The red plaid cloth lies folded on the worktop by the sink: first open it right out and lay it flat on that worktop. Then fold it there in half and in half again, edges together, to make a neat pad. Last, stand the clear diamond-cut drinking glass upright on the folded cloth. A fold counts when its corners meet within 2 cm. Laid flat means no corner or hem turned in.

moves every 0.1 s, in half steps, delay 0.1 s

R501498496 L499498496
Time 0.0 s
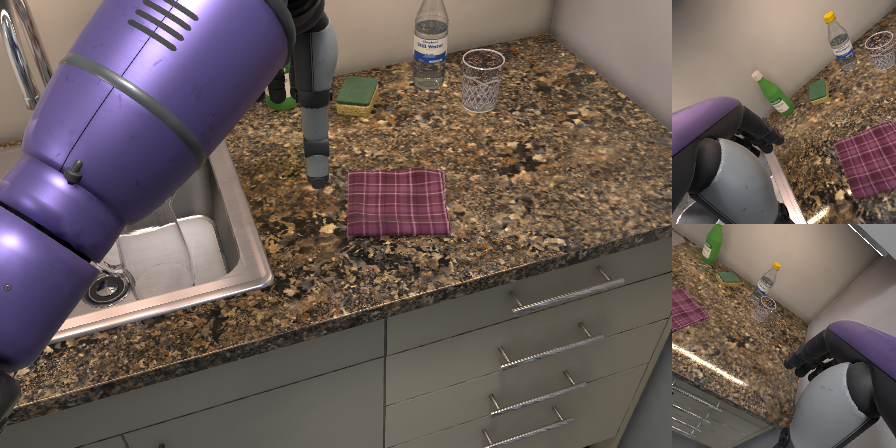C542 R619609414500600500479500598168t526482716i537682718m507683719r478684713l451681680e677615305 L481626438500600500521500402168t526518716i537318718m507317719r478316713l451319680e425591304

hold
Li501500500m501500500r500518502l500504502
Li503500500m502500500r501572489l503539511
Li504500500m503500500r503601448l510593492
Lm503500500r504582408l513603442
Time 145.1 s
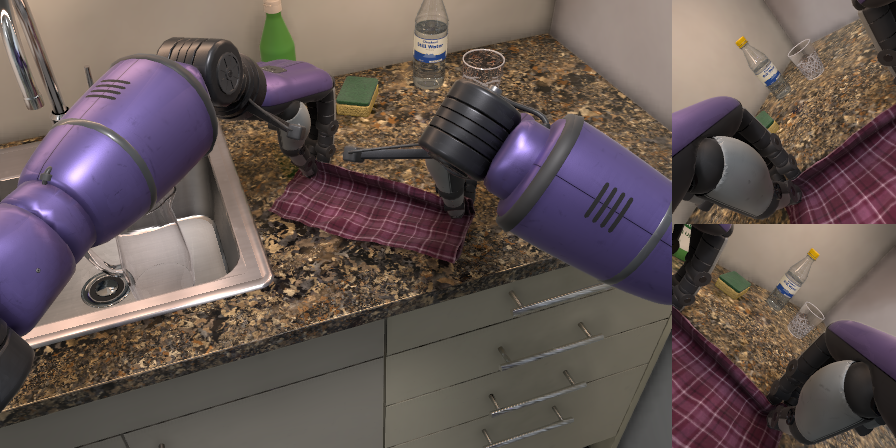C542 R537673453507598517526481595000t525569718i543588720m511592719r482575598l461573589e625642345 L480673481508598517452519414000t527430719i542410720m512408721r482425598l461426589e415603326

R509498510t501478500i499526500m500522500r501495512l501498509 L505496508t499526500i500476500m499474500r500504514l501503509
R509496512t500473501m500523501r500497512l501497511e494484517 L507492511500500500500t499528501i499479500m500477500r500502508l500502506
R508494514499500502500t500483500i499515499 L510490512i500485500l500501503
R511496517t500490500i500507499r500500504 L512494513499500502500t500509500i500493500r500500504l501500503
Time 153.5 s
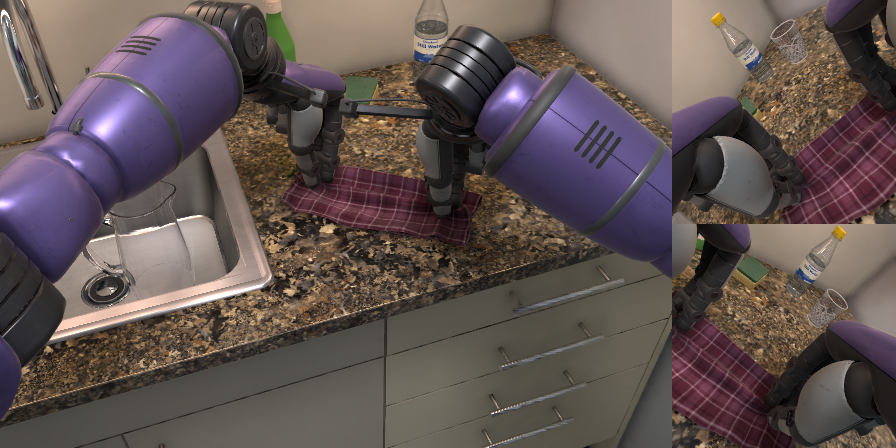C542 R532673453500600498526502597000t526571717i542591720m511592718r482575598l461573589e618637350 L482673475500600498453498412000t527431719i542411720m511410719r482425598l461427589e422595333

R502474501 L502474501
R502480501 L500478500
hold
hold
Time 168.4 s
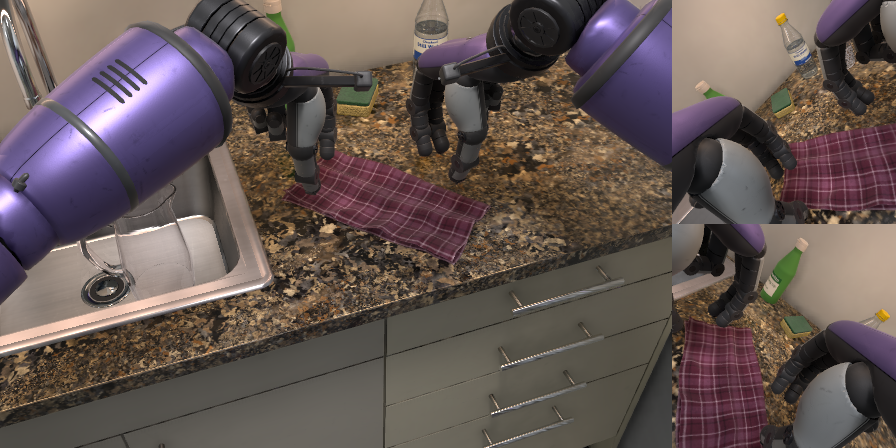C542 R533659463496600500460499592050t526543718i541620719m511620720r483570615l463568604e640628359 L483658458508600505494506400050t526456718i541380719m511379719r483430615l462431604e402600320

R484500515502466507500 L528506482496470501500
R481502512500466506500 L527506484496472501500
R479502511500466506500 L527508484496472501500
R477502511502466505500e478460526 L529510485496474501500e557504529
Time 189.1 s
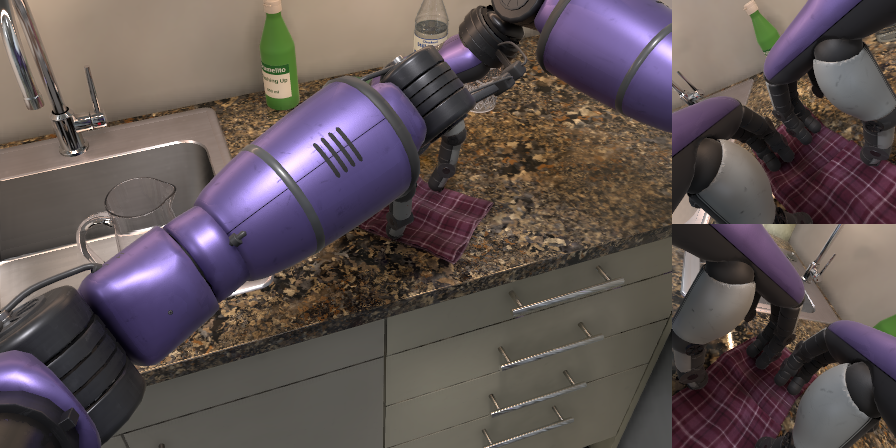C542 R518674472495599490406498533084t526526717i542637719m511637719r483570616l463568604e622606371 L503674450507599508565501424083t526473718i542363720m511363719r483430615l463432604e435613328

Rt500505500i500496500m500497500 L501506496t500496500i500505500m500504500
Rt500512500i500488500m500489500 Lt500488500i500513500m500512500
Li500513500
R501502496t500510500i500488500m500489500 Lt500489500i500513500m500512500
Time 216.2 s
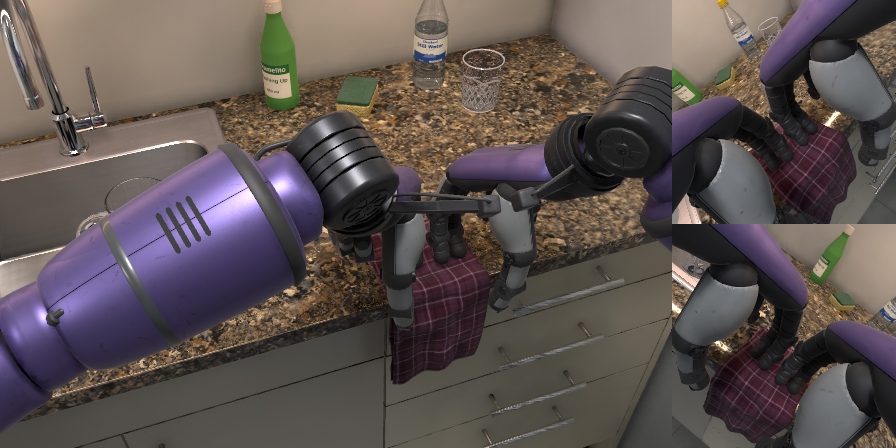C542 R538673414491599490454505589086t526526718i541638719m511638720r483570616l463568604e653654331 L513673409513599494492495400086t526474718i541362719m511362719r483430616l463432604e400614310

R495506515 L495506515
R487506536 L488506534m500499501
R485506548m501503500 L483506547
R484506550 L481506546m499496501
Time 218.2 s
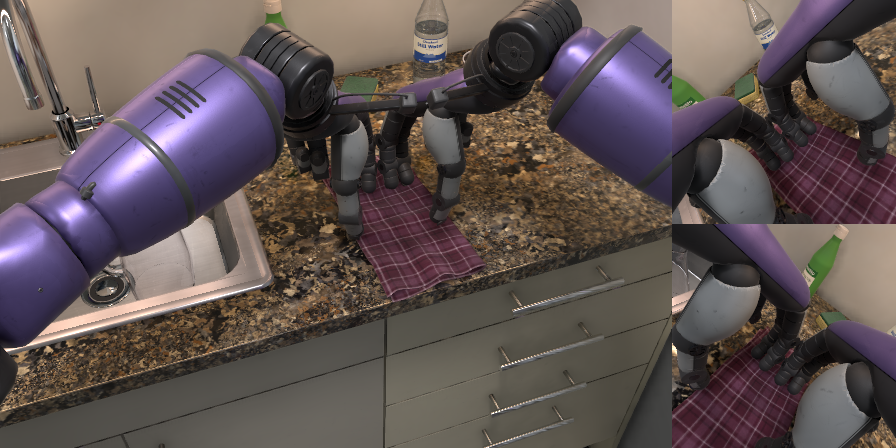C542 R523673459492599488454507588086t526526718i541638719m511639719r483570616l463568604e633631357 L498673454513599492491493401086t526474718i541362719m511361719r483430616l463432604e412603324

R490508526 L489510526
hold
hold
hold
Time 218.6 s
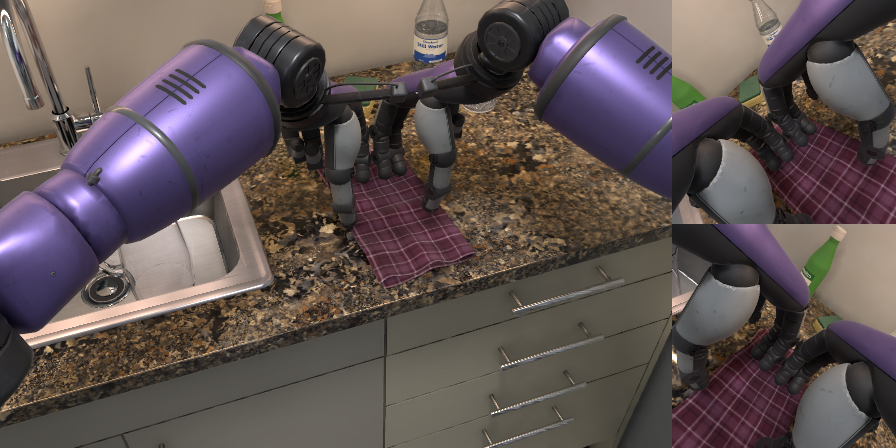C542 R521673464492599489454506589087t526526718i541638719m511639720r483570616l463568604e629627359 L496673459513599493491494401087t526474718i541362719m511361720r483430616l463432604e415602326

R503496499t500504500i500496500m500497501 L500496500t500496500i500504500m500503501e524490515
R502484501t500512500i500488500m500488500 L501486498t500488500i500512500m500512500e523484519
R503480499498498499500t500512500i500488500m500486499 L501482496498498499500t500488500i500512500m500514499
R502482494500496500500t500511500i500488500m500486499 L505484491500496500500t500490500i500512500m500515499
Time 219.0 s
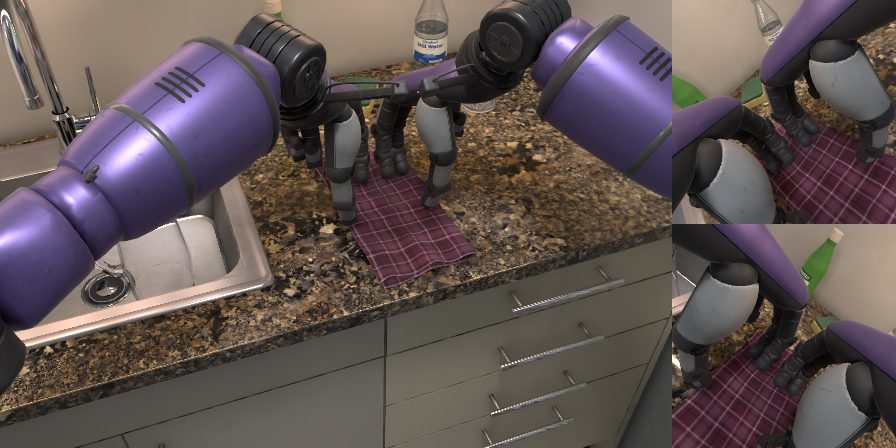C542 R521672465491599489454506589071t526534718i541629719m511631720r483570616l463568604e629628359 L496672459513599493492494400071t526466718i541371720m511368720r483430616l463432604e414601326

Rt500509500i500489500m500487499 L503488491500496500500t500491500i500512500m500513499
R503496497500496500500t500509500i500489500m500487500 L503494491500496500500t500491500i500512500m500513500
R503498497500496500500t500510500i500490500m500495500 L503500492500496500500t500491500i500506500m500505500
R504496495502496501500t500509500i500495500m500495500 L505498491502496501500t500491500i500505500m500505500
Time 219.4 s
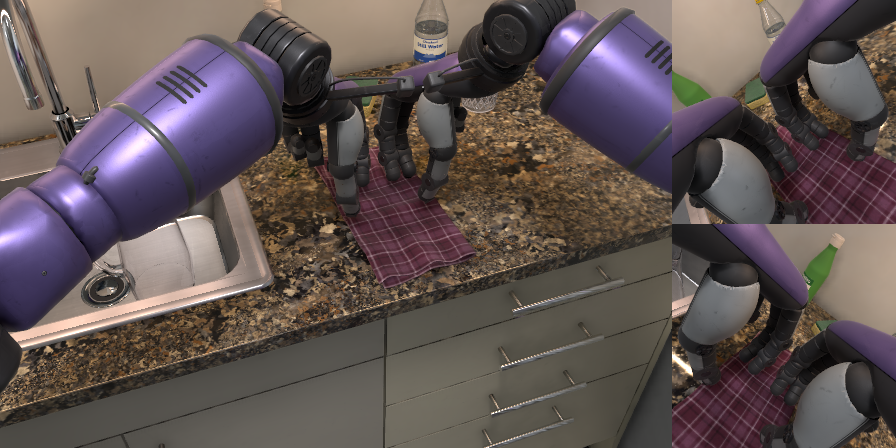C542 R522670464492599489452506587043t526546718i541615719m511614719r483570616l463568604e630627360 L497670458513599494496495400043t527455718i541386720m511386719r483430616l463432604e413601326

R503496492502496501500t500504500i500497500 L505496491t500498499i500503499m500503499r500500499
R502496494502496501500t500500499m500499500 L506496489499496502500t500499500i500503500m500503500r499500500
R501496496502496501500t500503499i500497500m500498499r500500498l500500498 L503498491499496502500t500497500i500502500m500501500r500500499
R501498496502496501500t500502500i500499500m500499500r499500500l501500500 L503500491502496501500t500490498i499504499m500503499r500499496l500499497
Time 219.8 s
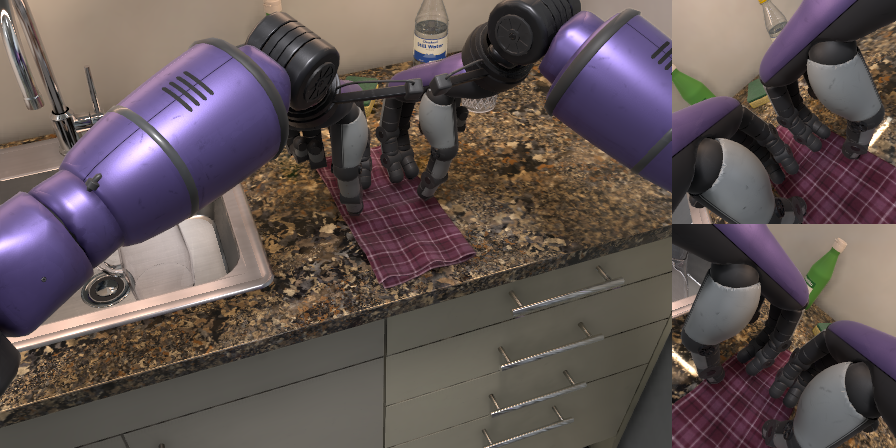C542 R522669463492599491449504586034t527551717i541610719m511612719r483570616l463568604e631628359 L498669457513599496499496400034t527450717i541390719m511389719r482430615l463432604e413602325

R504496495502494501500t500502500m500498500r500500499l501500500 L503498491502496501500t500499500i500501500m500501500r500500501l500500501
R504496495t500505499i500498499m500497499r500501496l501501497 L505498491t500501500i500498500m500499500r500500502l500500501
R503496497501496503500t499500500i500501500m501500500r500500501l500500501 L505496491500496500500r500500502
R503498497501496503500m500501500r500500502 L505498491500496500500
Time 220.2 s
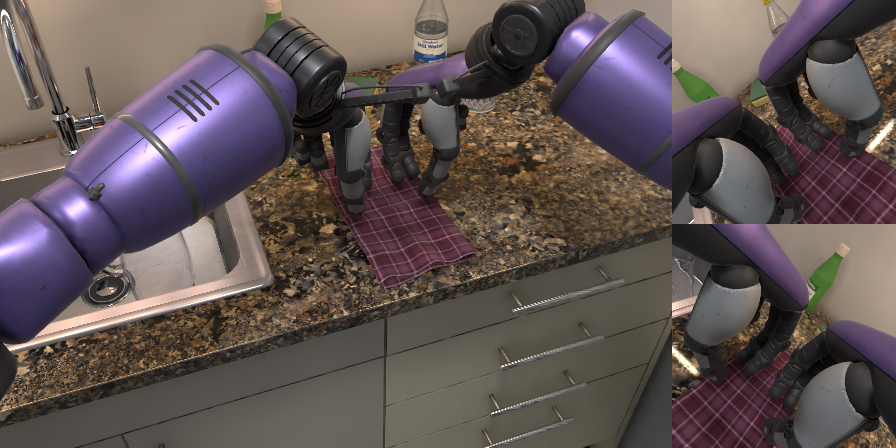C542 R522669463492599492446503584026t527556717i541608719m511609718r483571613l463569602e633628359 L498669456512599498502497400030t527446717i541390719m511390719r483430616l462431604e413603325

R504498495502496501500m500502501 L503498491502496501500
R502496494502496501500 L503496492
R502496494502496501500 L505496491499496502500
R504496495500496500500 L505498491499496502500
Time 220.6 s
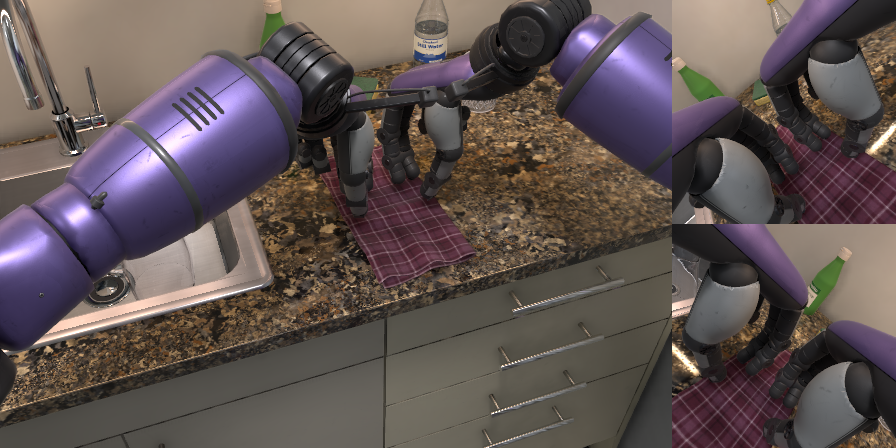C542 R523669463491599493443501582030t526554717i541610719m511611719r483570616l462568605e634629359 L499669454512599499505499400031t527446717i541389719m511389719r483429616l462431604e412604324

R504496495500496500500 L505498491502496501500
R501496496502496501500 L503498491502496501500
R500496494502496501500 L503496491502496501500
R502498494502496501500 L505498491
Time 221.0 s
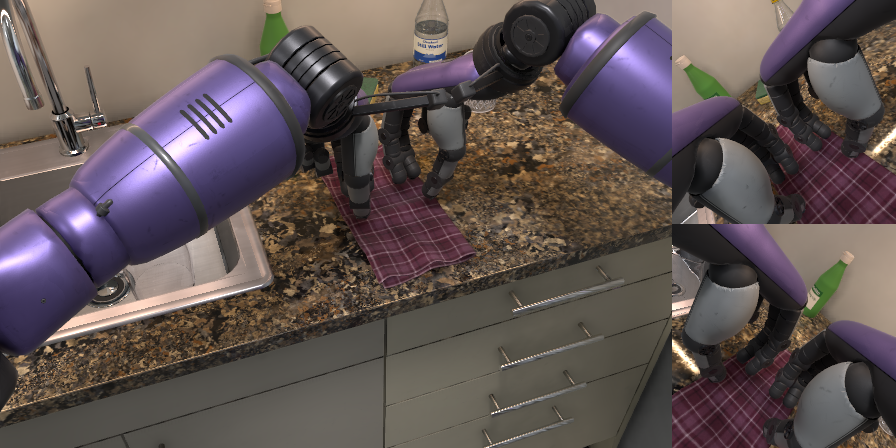C542 R523669462492599493441500581030t526554717i541610719m511611719r483570616l462568605e635629358 L499669453512599501508500400031t527446717i541389719m511389719r483429616l462431604e412605324

hold
hold
R501498498
L501496496500498500500
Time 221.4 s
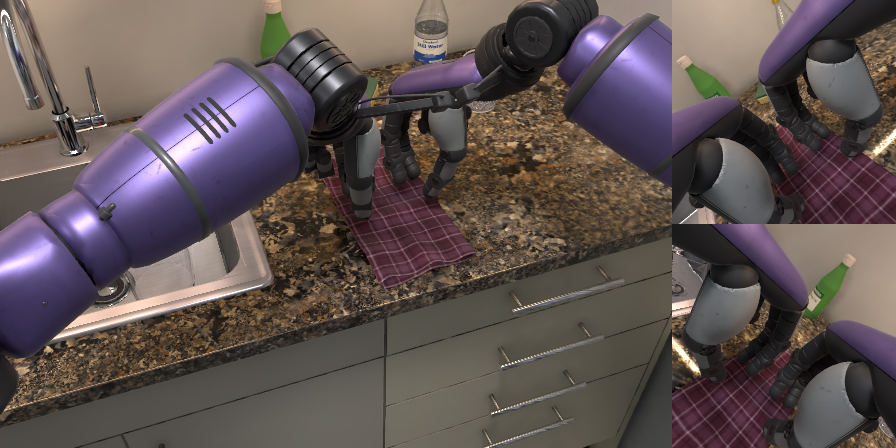C542 R524669462491599494440500580030t526554717i541610719m511611719r483570616l462568605e636629358 L500669453511599501509500400031t527446717i541389719m511389719r483429616l462431604e412605323

hold
L501498496500500500500
R501500498 L501502498
R501510498 L501510498
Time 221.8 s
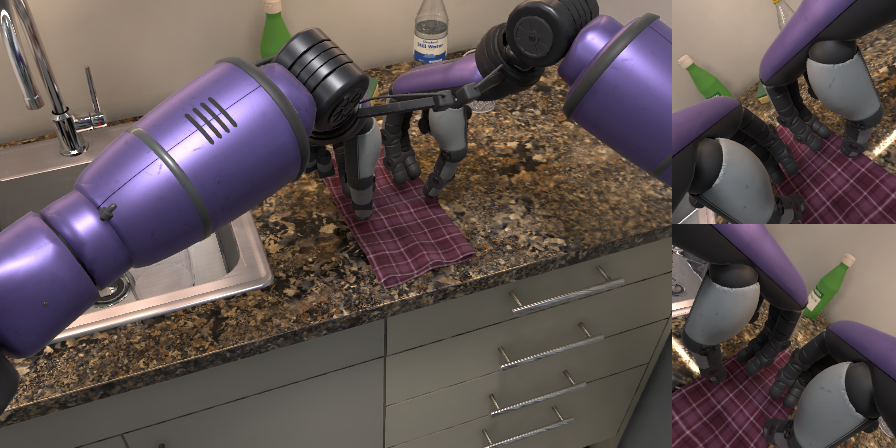C542 R524669462491599494440500580030t526554717i541610719m511611719r483570616l462568605e636629358 L500669452511599501510500400031t527446717i541389719m511389719r483429616l462431604e412605323

R501520498 L501520498
R501526496 L501526496
R501524496 L499526497
R501514496 L499514497
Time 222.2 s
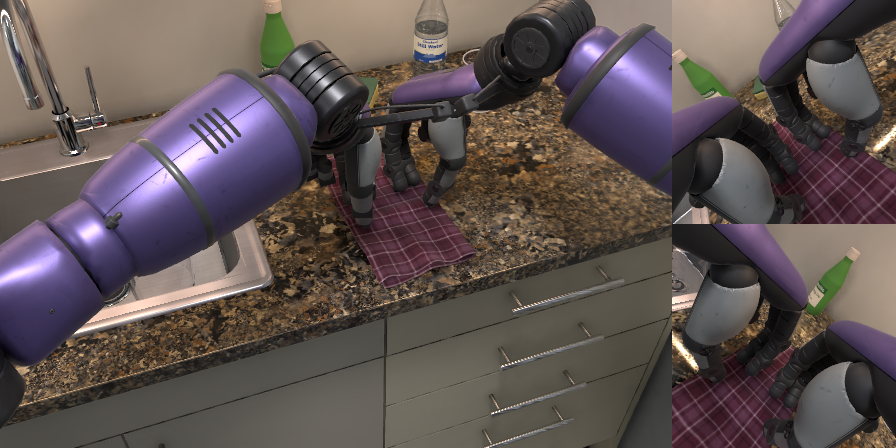C542 R524674462492599493440500580030t526554717i541610719m511611719r483570616l462568605e636630357 L500674452512599501510500400031t527446717i541389719m511389719r483429616l462431604e413607323

Lt500499500r500500499
Lt500496499i500502499m500501500r500500496l501500497
Lt500494499m500502500r500500495l501499495
R501504498t500501500i500499500m500500501 Li500502500r500500495
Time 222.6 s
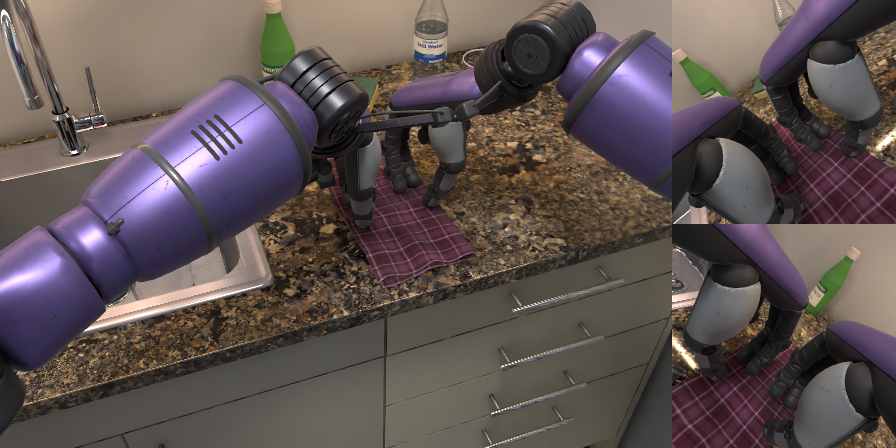C542 R524674462491599494440499580030t526554717i541610719m511610719r483570616l462568605e636631357 L500674453511599502510501400027t527444717i541391718m511391718r483430613l463431602e413608322

Rt500504500i500495500m500496501 Lt501491498i499504499m500503499r500500495l501499496
L501504496t501488497i499506499m499505499r500499495l501499496
R501506496t500504500i500495500m500496500 L501504496i499505499m499505499r500499495l501499496
Rt500503500i500495500m500496500 Lt500494499i500504500m500504500r500499495l500499496
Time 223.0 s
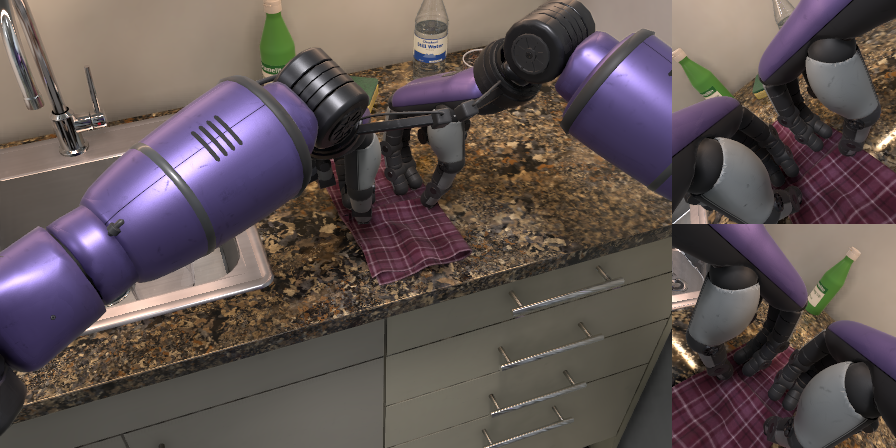C542 R524674462491599494440499580022t526557717i541606719m511605719r483570616l462568605e636631357 L500675453511599502510501400010t528432714i540396717m511396716r483429607l463430596e413608322

Rt500503500 Lt500496499m500503500r499499495l500499496
Rt500504500 Li500503499m500503500r499499495l500499496
Rt500501500m500501501l501500499 Lt500496499i500503499m500503500r499498496l500499497
Rt501507498i499496499m500497499r500500497l501501497 Lm500503500l500499498
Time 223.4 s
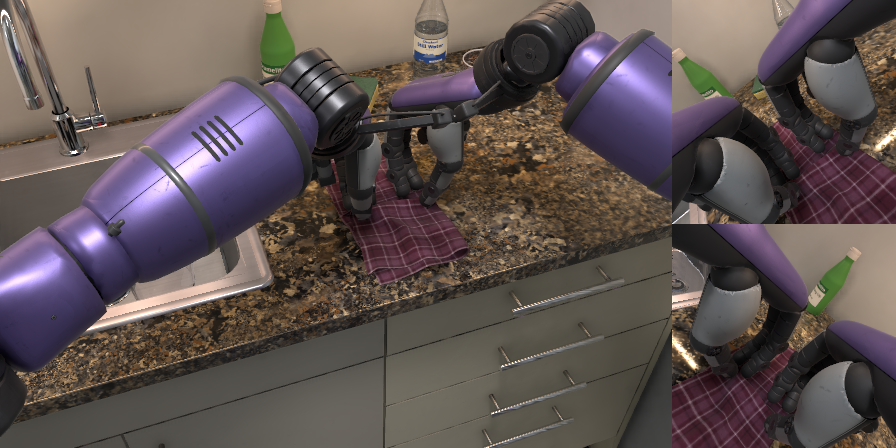C542 R524674462491599494440499580015t526560718i541601719m511603718r483570616l462568605e636631357 L500675453511599502509501400002t528428713i540400717m511399716r483428600l462428591e413608322

Rt501513496i499493498m500494498r500500495l501501495 Li500502500r500497498
Rr500500495 Lt500498500i500502500m500502500
Rt500505499r500500495l501501496 Lt500497500i500503500m500503500
Rt500501500r500501495l501501496 Lr499499499
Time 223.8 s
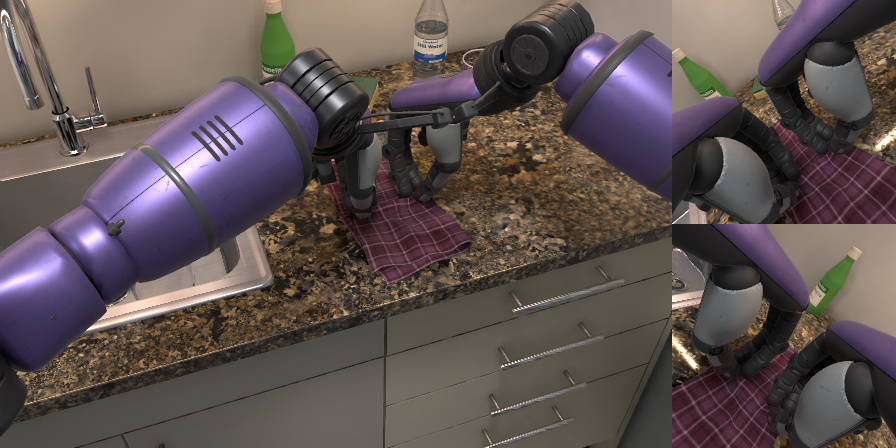C542 R523675462491599494439499580000t528571714i541596718m511598717r483570610l463569600e636631357 L500675453511599502509501400000t528426713i540401717m511401716r483425598l462427589e413608322

Rt500500501i500499500m500500501r500501495l501501496
Rt499498501r500501495l500501496 Lt500498500
Rt499497501r499501495l500501496 Lt500500501i500501500m500502500
Rt499496501i500500501m500501501r499501495l500501496 Lt500502501i500500501m500501501
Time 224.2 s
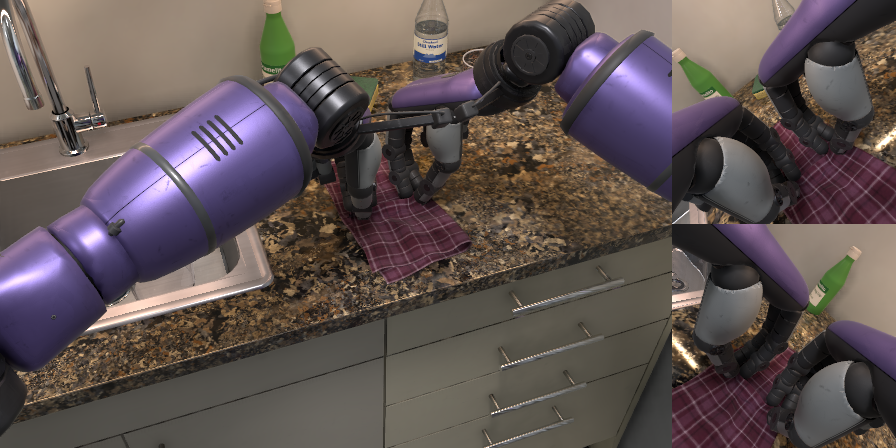C542 R524674462491599494440499580000t528570715i541595718m511598717r483571604l463571594e636631357 L500674453511599502509501400000t528426714i541403717m511402716r482425598l461427589e413608322

Rt499496501i500501501r499502498l500501498 Lt499503501
Rt499496501r500502501l501500501 Lt499503501i500499501m500500501
Rr500501504l501499504 Lt499504502m500499502r500499500
Rm500502502r500499505l501498505 Lt500504501r500500502l501501502
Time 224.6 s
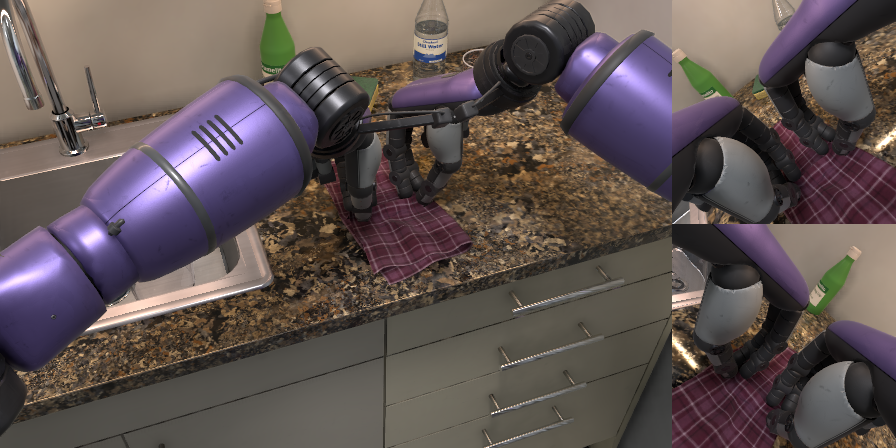C542 R524674462491599494440499580004t527566716i541596719m511598717r483573602l462572592e636631357 L500674453511599502509501400001t527429715i541402718m511403717r482425598l461427589e413608322

Rr500499505l501498505 Lr500501503l501501503
Rt500497501i501501500r500499504l501499504 Li501500500r500502505l502502504
Rr500499504l501499503 Lt500502501i501499501r500502505l501502505
Rl501500502 Lm500498501r500501503l501501503
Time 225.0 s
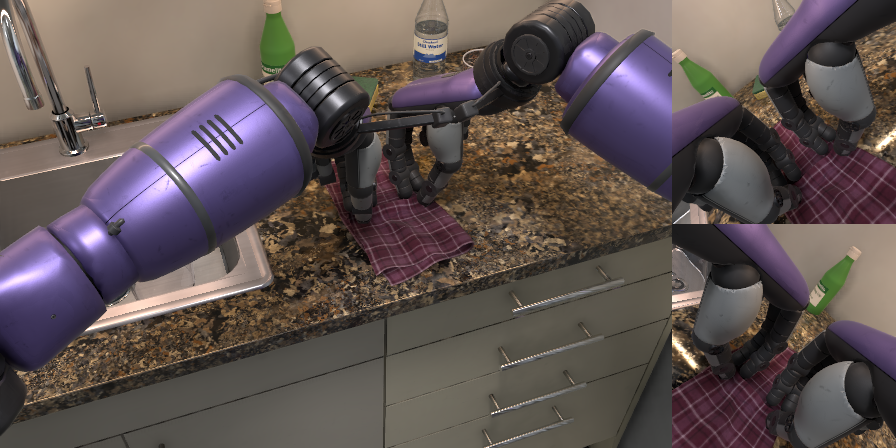C542 R524674462491599494440499580006t527565717i541597719m511598718r483572609l463569599e636631357 L500674453511599502509501400004t527433716i541402719m511403718r483427603l462429593e413608322

Rt499495501i500505501m500506502r500500503l501500502 Lt500506501i500495500m500494501r500501503l501501503
Rt499488501i500513501m500514502r500500504l500500503 Lt500515501i500486500m500484502r500499505l501502504
Rt499483501i499515500m500519502l500500503 Lt500521501i500480501m500480502r499499506l501503505
Rt500485500i500515499m500517501r500499503l500500503 Lt499520500i500484500m500479502r499499505l501502505
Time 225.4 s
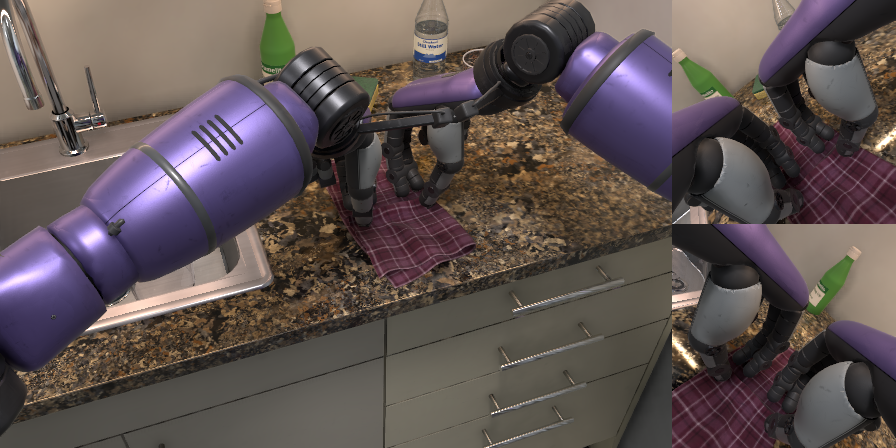C542 R524674462491599494440499580022t526557717i542606720m511605718r483571613l463569602e636631357 L500674452511599502510501400023t527442717i542391719m511395717r483427609l462432599e413608323

Rt500488500i500509500m500514501l501499502 Lt499515500m500483502r500500504l501500503
Rt500491500m500511501 Lt499511500m500486502r500501503l501499502
Rt500491501 Lt499510500m500488502l500499502
Rm500508503 Lt500508501m500489503r500502501
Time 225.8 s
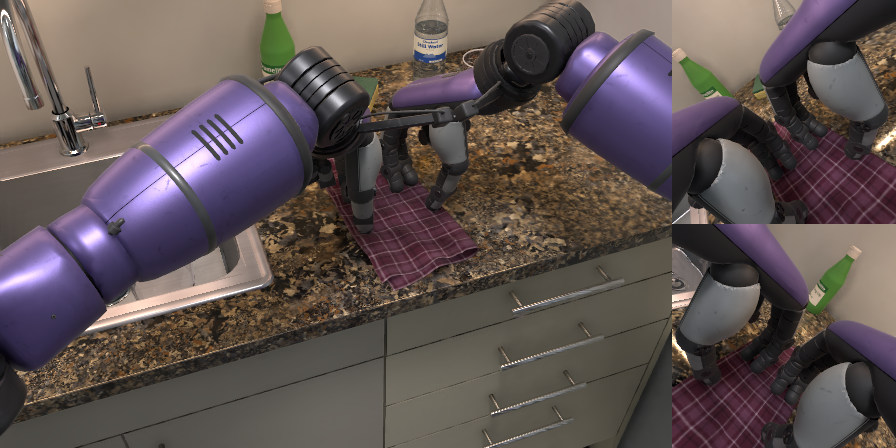C542 R524674462491599494440500580046t526546717i541618720m511618717r483570615l463568604e636631357 L500674452511599502510501400050t526457717i542379719m511381717r482428614l463432603e413608323

Rt500496501i500499500m500507502 Li500499500r500502502
Rt500503500i500497499m500502501r500501499l500501499 Lt500496500i500501500m500499501r500501500l501500499
Rt500508499i500496499m500499500r500500495l501501496 Lt501488499i499504499m500503500r500500495l501499496
Rt501510498i499496499m500497500l501501495 Lt501483497i499507498m500506499l502499495
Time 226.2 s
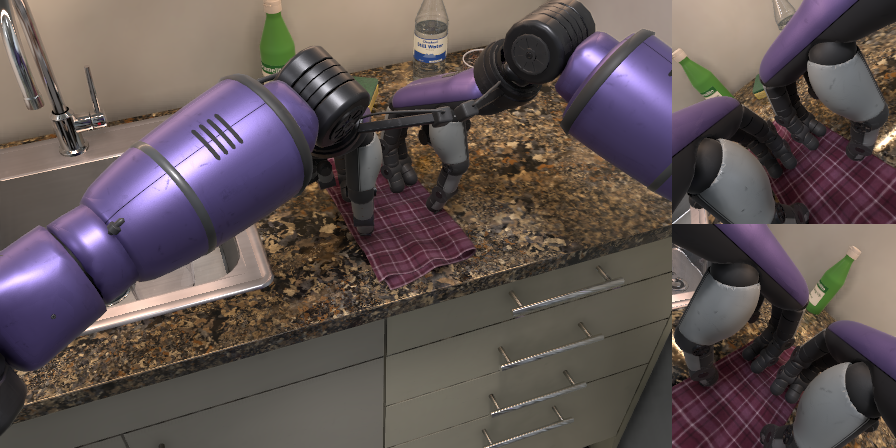C542 R524674462491599494440500580046t526546717i541616719m511619718r483571615l463569604e636631357 L500674452511599502510501400053t527458717i541380719m511378718r482429615l463432603e413608323

Rm500498500r500500495l501501496 Lt501487498i499505499r500500495l502499496
Rt500503500r499500495l501501496 Lt500495499m500503500r500499495l501499496
Rt500499501r499501495l501501496 Lt499502501i500500501m500500501r500499495l501499496
Rt499497501i501500500m500501501r500501495l500501496 Lt499505502i501499501m500499502r500499495l500499496
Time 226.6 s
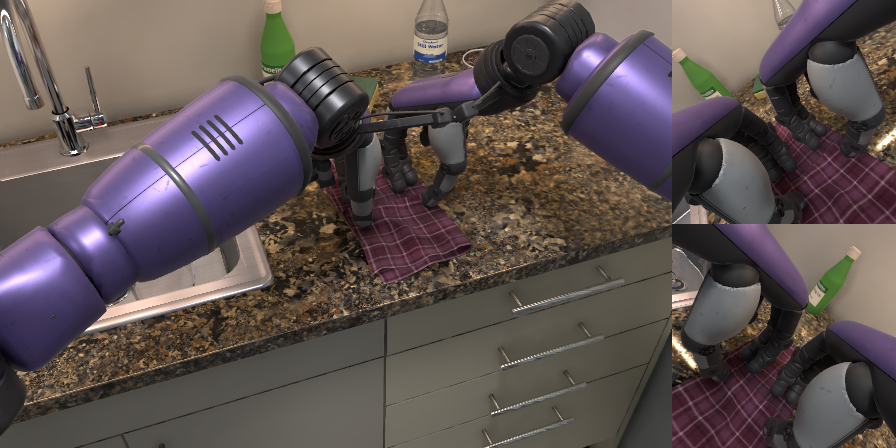C542 R524674462491599494440499580035t527554716i541613718m511617717r483570608l463570597e636631357 L500674453511599502510501400034t528444715i540385718m511384717r483429607l463430597e413608322

Rr500501495l500501496 Lt499505502r500499495l500499496
Rt499496501r500502498l500501498 Lt499504501l500499497
Ri500501501r499502501l501500501 Li500501500r499498499l500499500
Rt500497501m500501502r499501504l501499503 Lt500503501r499499503l501501503
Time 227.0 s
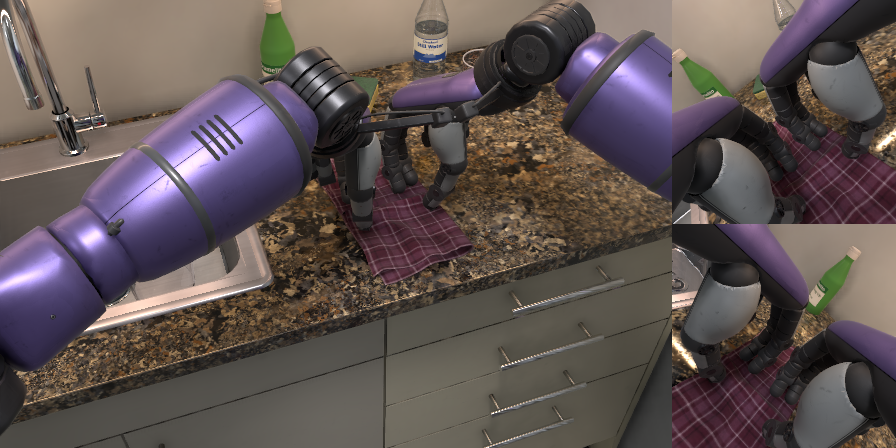C542 R524674462491599494440499580037t527552717i541613718m511617718r483572603l462572593e636631357 L500674453511599502510501400038t527448716i541384719m511384718r483428602l462429592e413608322

Rr500500505l501498504 Lt500503501r500500505l501501504
Rr500499505l501498504 Lt500503501i500499501r500501505l501502504
Rr500499504l501499504 Lr500501504l501501504
Ri500499500 Lr500501504l501501503
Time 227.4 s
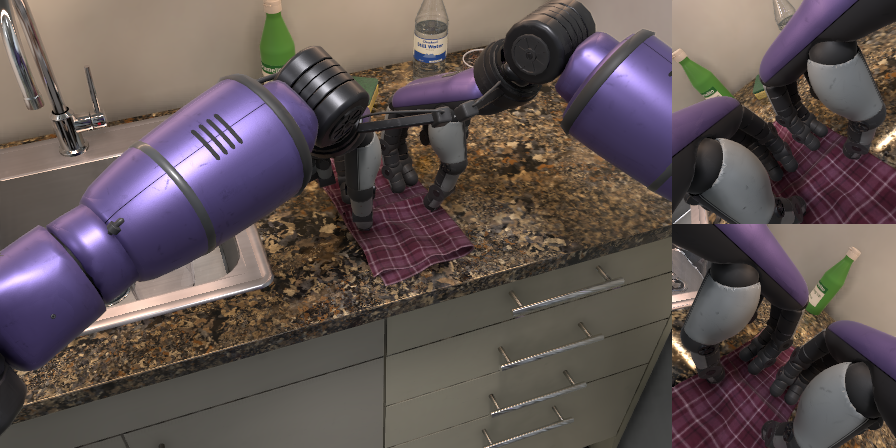C542 R524674462491599495440499580039t527550717i541614719m511617718r483571609l463569599e636631357 L500674453511599502510501400039t527449717i541384719m511384718r483428608l462430597e413608323

Ri500499500r500500502 Lt500503501l501501502
R501506496500500500500t500495500i500504500m500505501r500500502l500500502 L502508494502500501500t500507501i500496500m500495502r500501503l501500502e514498507
Rt500488500i500512500m500510501r500500503l500499503 L503508492t500513501i500490500m500489502r500500504l500500503
Rt500485501i500515500m500513501r500500503 L503508492502500501500t500517501i500486500m500486502l500500503
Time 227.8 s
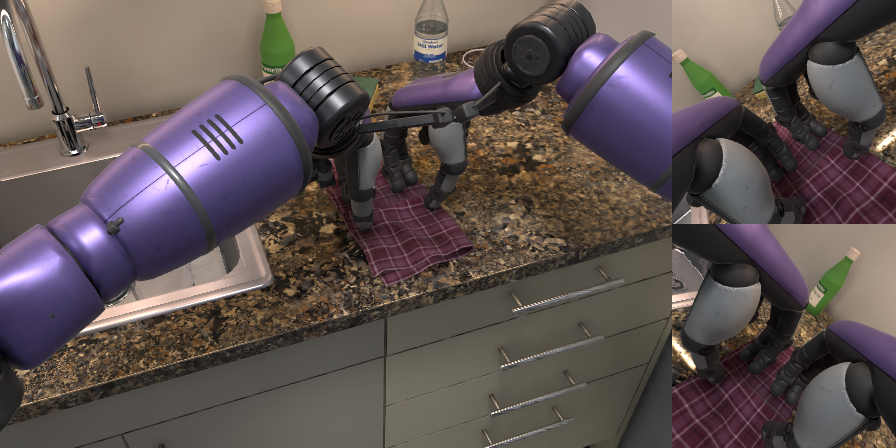C542 R524674462491599495440499580043t527548717i541616719m511618718r483571612l462569602e637631356 L500674452511599502510501400043t527451717i541381720m511382718r483429612l463431601e413607323

R501506496500500500500t500487501i500511500m500511501r500500503l501500502 L503510492t499515500m500488500r500500503l500500503
Rt500487501m501511501 L501510492t499514500m501490500
Rt499488501m501508501 L502508490t499514501m501492501l501500501
Rt499490500 L502508490t499513501
